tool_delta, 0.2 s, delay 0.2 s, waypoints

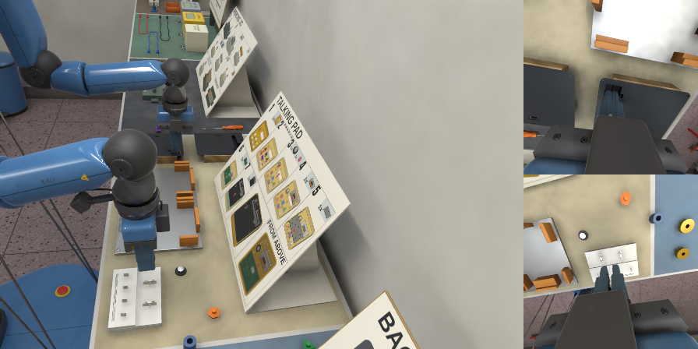R -141 563 487, 5 100 0, 21 -2 -98, 8. L -175 638 975, 0 100 0, -98 0 -21, 0. Base. Camera 667, 7 58 81, 99 -12 0

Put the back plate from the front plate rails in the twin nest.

R499501501500500500501 L510500466501499500500 B500501500
